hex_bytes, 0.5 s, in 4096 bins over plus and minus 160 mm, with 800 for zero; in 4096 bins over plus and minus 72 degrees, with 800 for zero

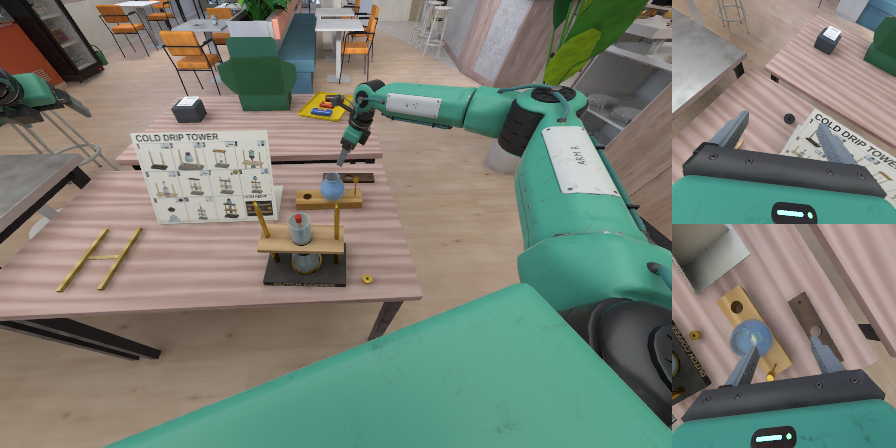R 30 438 672, -30 95 12, 36 -1 93, 76. L -649 239 523, -35 68 64, 88 1 48, 101. Base. Camera 1362, 0 77 64, 100 0 0

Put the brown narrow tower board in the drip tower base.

6A4B55BD389775261C4ED80080080080080080015B800800800
